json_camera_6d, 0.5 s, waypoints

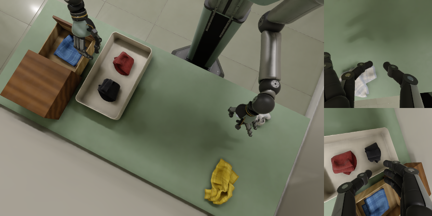R -315 -250 806, 1 67 74, -64 58 -51, 27, tips 0 -23 145, 23 21 146, 0 22 147, -23 21 146. L 371 52 909, -7 29 96, -74 -65 14, 24, tips 0 22 145, 23 -103 129, 0 -20 147, -23 -102 129. Base. Camera 1783, 0 -14 -99
{"right": {"position": [-0.315, -0.250, 0.806], "rotation": [0.768, 0.466, -0.438, -0.640, 0.576, -0.509], "gripper": 0.027, "thumb": [0.000, -0.023, 0.145], "index": [0.023, 0.021, 0.146], "middle": [0.000, 0.022, 0.147], "ring": [-0.023, 0.021, 0.146]}, "left": {"position": [0.371, 0.052, 0.909], "rotation": [-0.665, 0.701, -0.256, -0.744, -0.653, 0.144], "gripper": 0.024, "thumb": [0.000, 0.022, 0.145], "index": [0.023, -0.103, 0.129], "middle": [0.000, -0.020, 0.147], "ring": [-0.023, -0.102, 0.129]}, "base": [0.000, 0.000, 0.000]}

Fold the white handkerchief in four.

{"right": {"position": [-0.134, -0.157, 0.800], "rotation": [0.390, 0.328, -0.860, -0.873, 0.428, -0.233], "gripper": 0.027, "thumb": [0.000, -0.023, 0.145], "index": [0.023, 0.021, 0.146], "middle": [0.000, 0.022, 0.147], "ring": [-0.023, 0.022, 0.146]}, "left": {"position": [0.406, 0.045, 0.935], "rotation": [-0.530, 0.832, -0.164, -0.848, -0.524, 0.081], "gripper": 0.024, "thumb": [0.000, 0.022, 0.145], "index": [0.023, -0.103, 0.129], "middle": [0.000, -0.020, 0.147], "ring": [-0.023, -0.102, 0.129]}, "base": [0.000, 0.000, 0.000]}
